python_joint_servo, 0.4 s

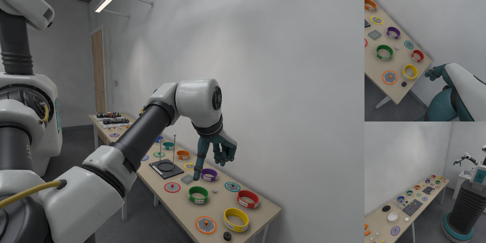R joints 22 75 123 81 -81 15, 432 -369 371, -2 1 -100, 94 35 -1, 96, tips 15 -12 123, 23 106 124, 6 106 125, -10 40 66, -21 39 60. Torso joints 405. Base. Camera 148 -695 609, 49 83 -26, 87 -49 7
arm.servo_j([0.385, 1.305, 2.153, 1.411, -1.412, 0.257])
arm.gripper.move(0.096)
arm.move_thumb(0.015, -0.012, 0.123)
arm.move_index(0.023, 0.106, 0.124)
arm.move_middle(0.006, 0.106, 0.125)
arm.move_ring(-0.010, 0.040, 0.066)
arm.move_little(-0.021, 0.039, 0.060)
torso.move(0.405)
base.move(0.000, 0.000, 0.000)

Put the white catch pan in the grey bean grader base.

arm.servo_j([0.472, 1.101, 2.156, 1.338, -1.579, 0.163])
